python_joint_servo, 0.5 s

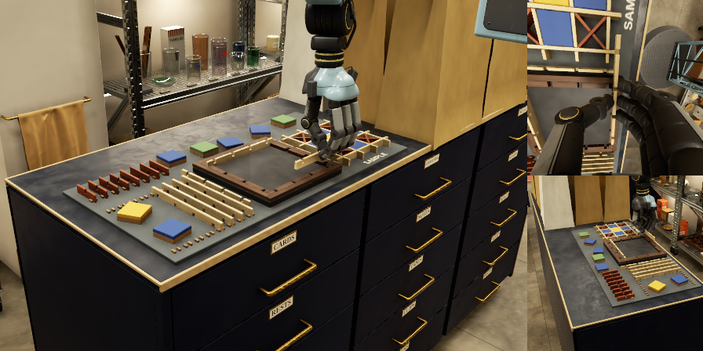R joints -24 66 -30 118 84 30 108, 549 -26 81, -8 2 -100, -100 4 8, 0, tips 0 -13 175, 30 10 178, 0 10 178, -30 10 178. Torso joints 860. Base. Camera -117 997 574, 58 -70 -42, -76 -65 2
arm.servo_j([-0.419, 1.158, -0.530, 2.064, 1.459, 0.521, 1.891])
arm.gripper.move(0.000)
arm.move_thumb(0.000, -0.013, 0.175)
arm.move_index(0.030, 0.010, 0.178)
arm.move_middle(0.000, 0.010, 0.178)
arm.move_ring(-0.030, 0.010, 0.178)
torso.move(0.860)
base.move(0.000, 0.000, 0.000)

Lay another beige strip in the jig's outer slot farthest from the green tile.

arm.servo_j([-0.530, 1.181, -0.493, 2.001, 1.415, 0.518, 2.068])
arm.move_thumb(0.000, 0.007, 0.165)
arm.move_index(0.030, 0.000, 0.173)
arm.move_middle(0.000, -0.002, 0.173)
arm.move_ring(-0.030, -0.001, 0.173)
torso.move(0.861)
